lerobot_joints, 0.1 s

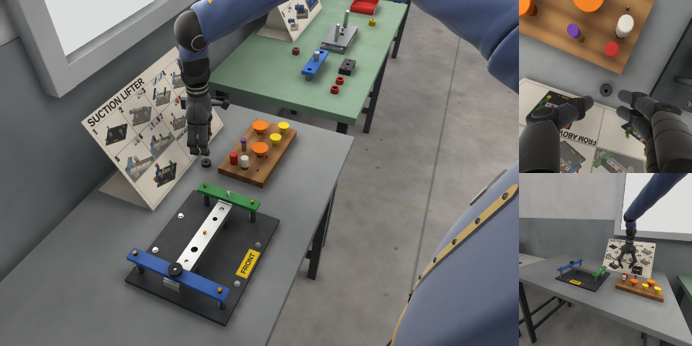R joints 106 23 -125 88 -61 16 33, 859 -141 89, 0 1 -100, -52 85 1, 39, tips 0 -32 176, 15 30 178, -15 30 178. Torso joints 756. Base. Camera 180 466 856, 43 -56 -71, -79 -61 0
{"j1.pos": 105.7, "j2.pos": 23.2, "j3.pos": -125.1, "j4.pos": 87.6, "j5.pos": -61.1, "j6.pos": 15.6, "j7.pos": 32.8, "grip.pos": 26, "thumb_x.pos": 0.0, "thumb_y.pos": -31.5, "thumb_z.pos": 176.2, "index_x.pos": 15.2, "index_y.pos": 29.7, "index_z.pos": 177.8, "middle_x.pos": -15.2, "middle_y.pos": 30.3, "middle_z.pos": 177.8, "t1.pos": 755.6, "forward.pos": 0.0, "left.pos": 0.0, "turn_left.pos": 0.0}

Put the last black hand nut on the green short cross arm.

{"j1.pos": 104.2, "j2.pos": 22.9, "j3.pos": -125.5, "j4.pos": 87.1, "j5.pos": -60.2, "j6.pos": 14.4, "j7.pos": 30.5, "grip.pos": 26, "thumb_x.pos": 0.0, "thumb_y.pos": -31.6, "thumb_z.pos": 176.1, "index_x.pos": 15.2, "index_y.pos": 28.9, "index_z.pos": 178.0, "middle_x.pos": -15.2, "middle_y.pos": 30.4, "middle_z.pos": 177.8, "t1.pos": 756.2, "forward.pos": 0.1, "left.pos": 0.0, "turn_left.pos": 0.0}
